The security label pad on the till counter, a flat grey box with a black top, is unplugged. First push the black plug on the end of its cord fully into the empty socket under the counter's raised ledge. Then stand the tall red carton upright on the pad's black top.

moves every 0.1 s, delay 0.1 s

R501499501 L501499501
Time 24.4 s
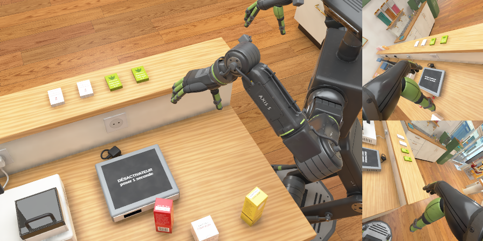C550 R566689505500600500408500538096t515488623i521606624m504606625r487607622l472604602e618656566 L511693430500600501592500462096t515512623i521394624m504394625r487393622l472396602e579687378

R501496501 L501496501
R501490501e500491499 L501489501e500491500
R502482501e500482499 L502481501e500483499
R502477501e500478499 L502476501e500479499
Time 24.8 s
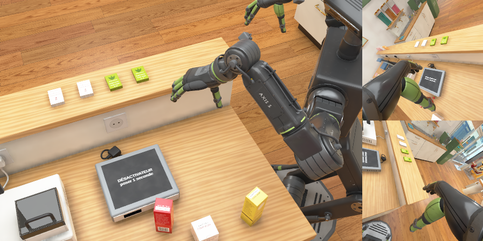C550 R566685505500600500408500538096t515488623i521606624m504606625r487607622l472604602e618654566 L511689430500600501592500462096t515512623i521394624m504394625r487393622l472396602e579685378

R501479501e499479499 L501478501e500480499
R501483501e499481500 L501483501e499484498
R501491501e499489500 L501491501e499492498
hold
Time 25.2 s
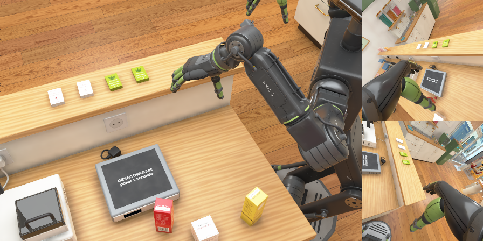C550 R566678505500600500408500538096t515488623i521606624m504606625r487607622l472604602e618645566 L511682430500600501592500462096t515512623i521394624m504394625r487393622l472396602e579676378

hold
hold
hold
hold
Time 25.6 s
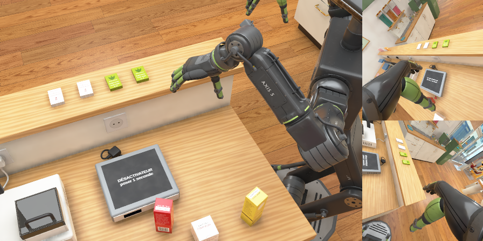C550 R566677505500600500408501538096t515488623i521606624m504606625r487607622l472604602e618644566 L511682430500600501592500462096t515512623i521394624m504394625r487393622l472396602e578676378

L501498499
L499498492500499502500
L497498481501499503500
L494498470501498504500
L492500459501497505500
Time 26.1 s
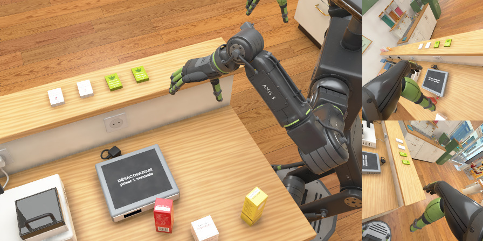C550 R566677505500600500408501538096t515488623i521606624m504606625r487607622l472604602e618644566 L510681426498600501593503463096t515512623i521394624m504394625r487393622l472396602e579678376

L490504451501497506500
L488511446501497506500
L486519443501497505500
L485527445501498504500
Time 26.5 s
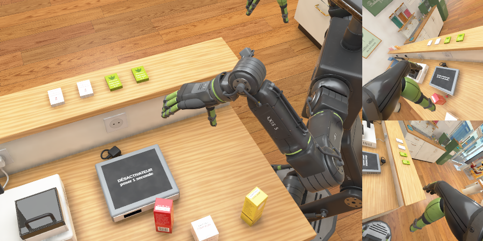C550 R566677505500600500408500538096t515488623i521606624m504606625r487607622l472604602e618644566 L504684405489599504594511467096t515512623i521394624m504394625r487393622l472396602e578692371

L483536451
L480545460500501500500e481546503
L477550471499503498500e476545511
L475551485498506497500e472541518
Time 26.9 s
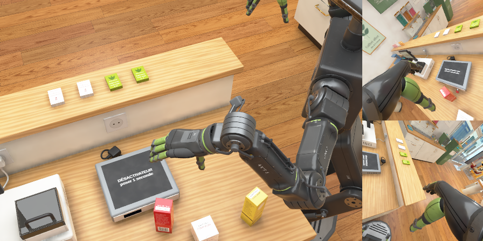C550 R567677505500600500408500538096t515488623i521606624m504606625r487607622l472604602e618644566 L496700383486599506594515468096t515512623i521394624m504394625r487393622l472396602e573712370

L473551500497509496500e468536524
L472546513496511496500e466530530
L472539524496513496500e466522533
L474531532495514496500e466515536
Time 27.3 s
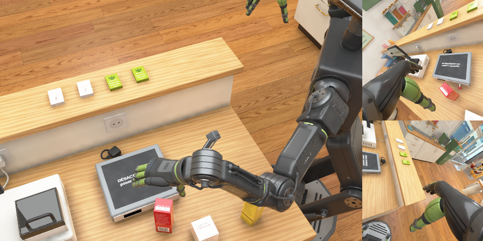C550 R566677505500600500408500538096t515488623i521606624m504606625r487607622l472604602e619644566 L484722381492600505589509456096t515512623i521394624m504394625r487393622l472396602e559728380

L477523536494514497500e469509535
L480515536494514498500e474503532
L484508533495512499500e480500528
L489503529496510500500e483498524
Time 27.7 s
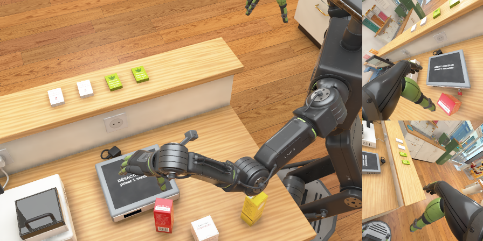C550 R566677505500600500408501538096t515488623i521606624m504606625r487607622l472604602e619644566 L473733396498600498578501438096t515512623i521394624m504394625r487393622l472396602e546732395

L493501522496508500500e488499520
L496499514497505500500
L499499507
L501498502
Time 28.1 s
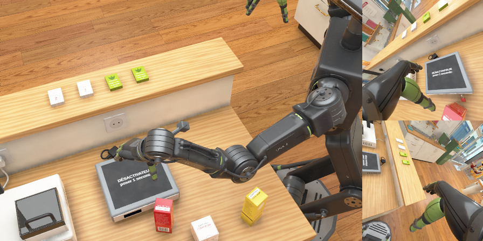C550 R566677505500600500408500538096t515488623i521606624m504606625r487607622l472604602e619644566 L468734405498600493570496429096t515512623i521394624m504394625r487393622l472396602e540732404

hold
hold
hold
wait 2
L503497502
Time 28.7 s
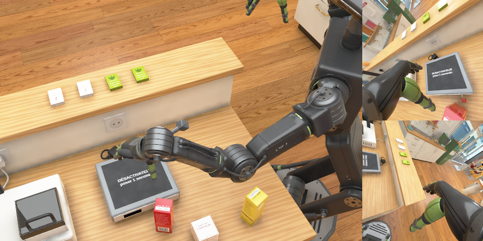C550 R566677505500600500408500538096t515488623i521606624m504606625r487607622l472604602e619644566 L468734406498600493570496429096t515512623i521394624m504394625r487393622l472396602e540732404

hold
hold
hold
L499502505499501501500t500491501i500509501m500509500r500510500l500507504
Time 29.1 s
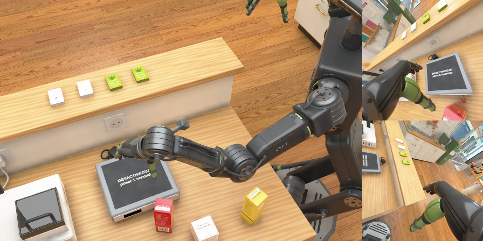C550 R566677505500600500408501538096t515488623i521606624m504606625r487607622l472604602e619644566 L469734406498600493570496429096t515512623i521394624m504394625r487393622l472396602e540732404

L496507511t500489501i500512501m500512500r500512500l500509505
L492512518498500501500t500488501i500514501m500512500r500512500l501509504
L489516523497500502500t500488500i500511500m500512500r500512500l501510504
L487518526496500503500t500488500i500512500m500512500r500512500l500508503
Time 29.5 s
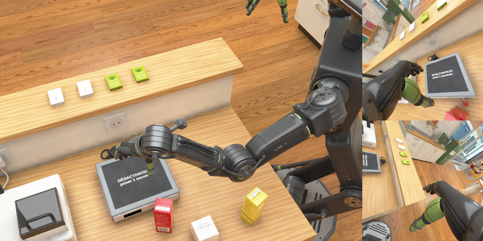C550 R566677505500600500408500538096t515488623i521606624m504606625r487607622l472604602e619644566 L466737410497600491570496428081t515501624i521406625m504405625r488404622l472404607e539734406

L487519526496500503500t500488500i500511500m500512500r500512500l500510502
L487519526496501503500t500488500i500510500m500512500r500511500l500512501
L487519526496501503500t500486499m500503499r500505500l500507500
L487518526496500503500t500498500m500504500r500504500l500501499
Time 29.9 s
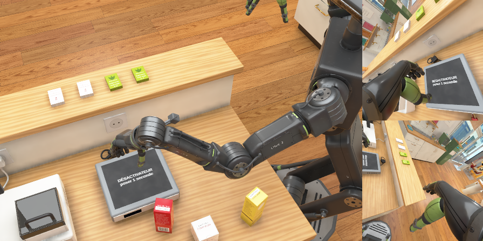C550 R566677505500600500408501538096t515488623i521606624m504606625r487607622l472604602e619644566 L459746421493599485569494428053t515488624i521420626m504419625r488419622l473417610e538739412

L487519525496500503500t500497500i500504500m500502500l500501499
L487519525496500503500t502478495i500514497m500510499
L488519526496500503500t500499500i500501500m500501500l500502500
L487518526496501503500t500505500i500496500m500499500
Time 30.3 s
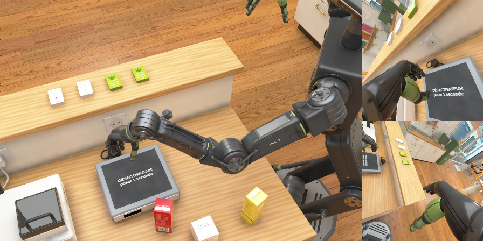C550 R566677505500600500408500538096t515488623i521606624m504606625r487607622l472604602e619644566 L453755431489597479570493429037t515478624i521427625m504424625r488423622l473421609e537743419

L487518525496501503500
L487518526497500503500
L487519526497500503500
L487519526496500503500
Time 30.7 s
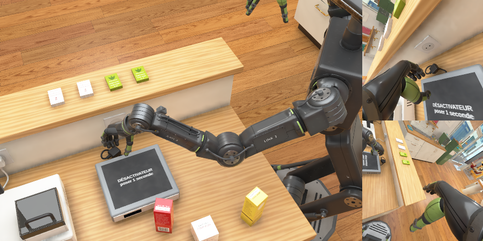C550 R566677505500600500408500538096t515488623i521606624m504606625r487607622l472604602e619644566 L446763442486595474570491429043t515482624i521424625m504424625r488423622l472421609e536744426

L488517524496501503500
L491513519497501503500
L494508513498500502500
L498503507
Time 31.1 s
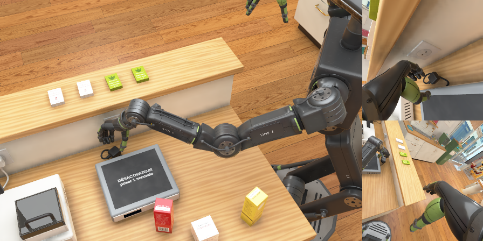C550 R566677505500600500408501538096t515488623i521606624m504606625r487607622l472604602e619644566 L440771452482593469569489429044t515483624i521424625m504423625r488423622l472421609e534744434

hold
hold
hold
hold
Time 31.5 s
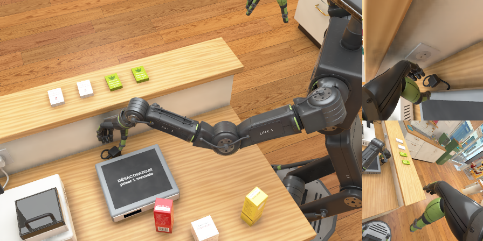C550 R566677505500600500408500538096t515488623i521606624m504606625r487607622l472604602e619644565 L439772454481593468570489429044t515483624i521424625m504423625r488423622l472421609e534744435

L498498506
L495499510
L496506507
L498515501
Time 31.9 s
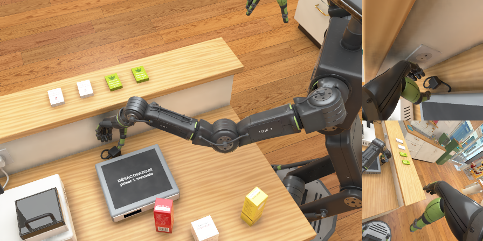C550 R566677505500600500408500538096t515488623i521606624m504606625r487607622l472604602e619644566 L438773455482593468570490429044t515483624i521424625m504423625r488423622l472421609e533742438

L499519497
L499518496
L500516496
L501512498
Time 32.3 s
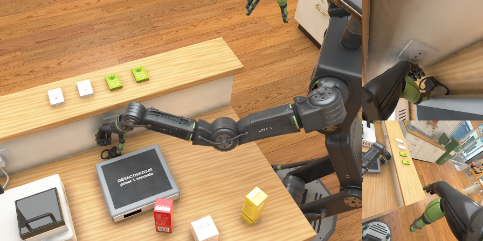C550 R566677505500600500408501538096t515488623i521606624m504606625r487607622l472604602e618644565 L436780455482593468570489429044t515483624i521424625m504423625r488423622l472421609e533742438

L501509499
L501507499
hold
L502502498t500501501
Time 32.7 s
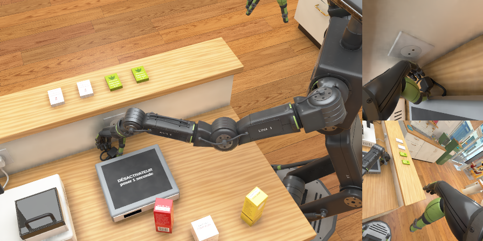C550 R566677505500600500408500538096t515488623i521606624m504606625r487607622l472604602e619644566 L435785455481593468570490429043t515482624i521424625m504423625r488423622l472421609e533743439

hold
Lt499496501i500505500m500505500r500505500l500506500
Lt499495500
Lt499499500r500505500
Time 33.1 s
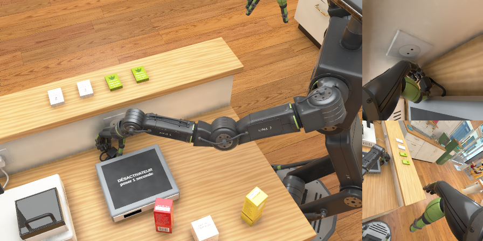C550 R566677505500600500408501538096t515488623i521606624m504606625r487607622l472604602e618644565 L435786454481593468570489429041t516480625i521424625m504424625r488424622l472422609e533742439

Li500505500m500505500r500505500l500505500
Lm500506500r500505500l500505500
Li500499500r500505500l500505500
Li500498500m500507499r500505500l500505500
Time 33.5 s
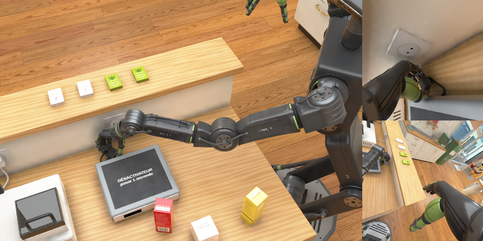C550 R566677505500600500408501538096t515488623i521606624m504606625r487607622l472604602e619644565 L435786454481593468570490429036t515479625i521429626m504426626r488431622l472430609e534743439

Lm501507499r500505500l500505500
Lm501507499r500505500l500505500
Lm501507499r500505500l500505500
Lt500495499i500502499m500503498r500499500l500498500
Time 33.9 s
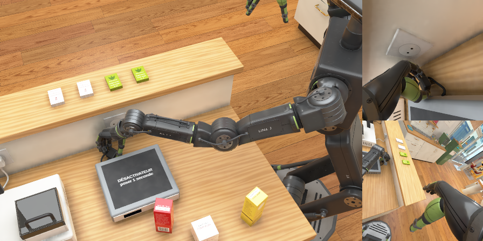C550 R566677505500600500408501538096t515488623i521606624m504606625r487607622l472604602e619644565 L435786454481593468570490429036t515479625i521428625m504429627r488437622l472436609e534743439

Lt500490498i500505499m500504498
Lt500486497i500507499m500506498
Lt500488498i500505499m501506498
Lt500493499i500504500m501505499
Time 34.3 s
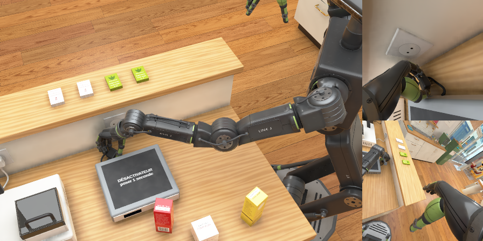C550 R566677505500600500408500538096t515488623i521606624m504606625r487607622l472604602e619644565 L435786454481593468570490429033t516477624i521428625m503429626r488436622l472434609e534743439

Lt500495499i500503499
Lt500494499
Lt500493499i500505499m500506498
Lt500491499
Lt501487497i499507499m500507497
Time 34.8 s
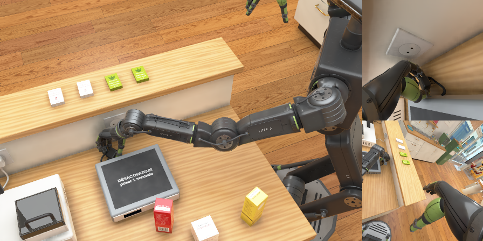C550 R566677505500600500408501538096t515488623i521606624m504606625r487607622l472604602e619644566 L435786454481593468570490429034t515477624i521428625m504429627r488436622l472434609e534743439

Lt501479494i499511498m501509497
L502497501t501481495i499510498
L501492501t502480495i500511498
L501485500t502476493i500514497m500509497
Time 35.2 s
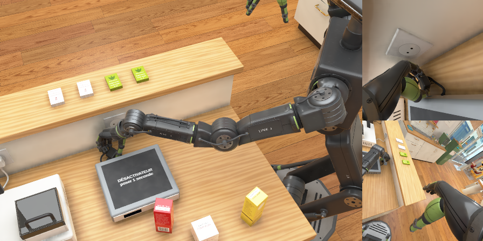C550 R566677505500600500408500538096t515488623i521606624m504606625r487607622l472604602e619644566 L435786454481593468570490429031t515475624i521428625m504430626r488436622l472434609e534743439

L501478500501499500500t503473491i500516496m500510497
L502474501503497501500i499516496
L503476501507494501500t503469489i499518495m501511496
L504482501511491501500t503466487i499520495m501513496
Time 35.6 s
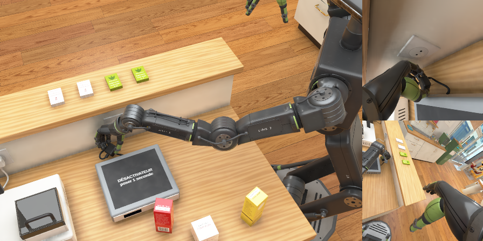C550 R566677505500600500408501538096t515488623i521606624m504606625r487607622l472604602e619644566 L435778454482593470571491430030t515474624i522428625m503430626r488436622l472434609e533741438

L504485501514489501500t504463484i499522493m501514495
L505486502514489501500
L505489502514488501500
L505490502514488501500
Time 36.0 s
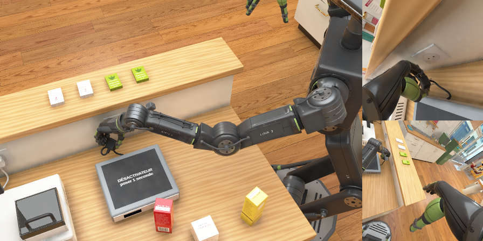C550 R566677505500600500408501538096t515488623i521606624m504606625r487607622l472604602e619644566 L437772455484598485581504441030t515474624i521428625m504430626r488436622l472434609e535745435

L505491501514488500500
L505492501514488500500
L504494502514488500500
L504496502514488500500
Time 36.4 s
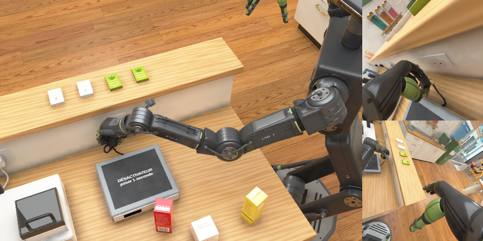C550 R566677505500600500408501538096t515488623i521606624m504606625r487607622l472604602e619644566 L438770456485599504590515459030t515474624i521428625m504430626r488436622l472434609e537750434

L505496502514489500500
L506497502514489500500
L505497501514488499500
L505498501514488499500
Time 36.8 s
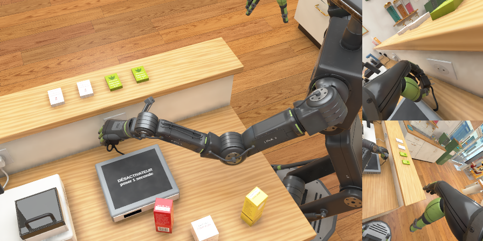C550 R566677505500600500408501538096t515488623i521606624m504606625r487607622l472604602e619644566 L439769457483596522595522480030t515474624i521428625m504430626r488436622l472434609e541756434

L505498502515489499500
L505499502515489498500
L505499502514489498500
L506500502514489498500
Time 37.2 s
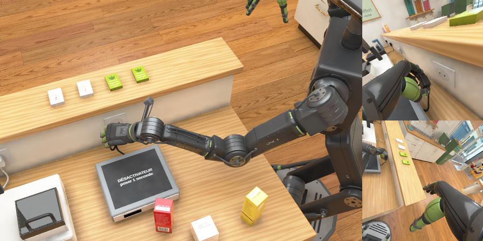C550 R566677505500600500408501538096t515488623i521606624m504606625r487607622l472604602e619644566 L441768458480589540598521502030t515473624i521428625m504430626r488436622l472434609e544761436

L506499502515489497500
L505499502515489497500
L505498502514489497500
L505498503514490497500
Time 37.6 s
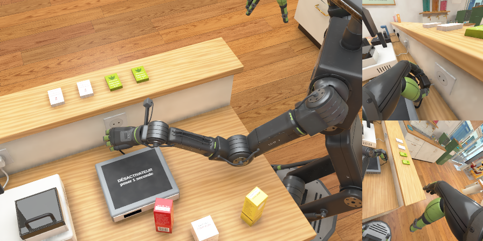C550 R566677505500600500408501538096t515488623i521606624m504606625r487607622l472604602e619644566 L442768459476581553597516520030t514473624i521428625m504429626r488436622l472434609e548766439

L505498503514491496500
L505498502512492496500
L504498502509494497500
L503498501506496498500
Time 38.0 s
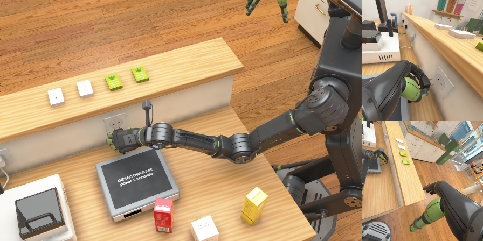C550 R566677505500600500408501538096t515488623i521606624m504606625r487607622l472604602e618644566 L443768461470569566593504538030t514473624i521428625m504429626r488436622l472434609e550769444

hold
hold
L502498501500500500500t507465485m500516494
hold
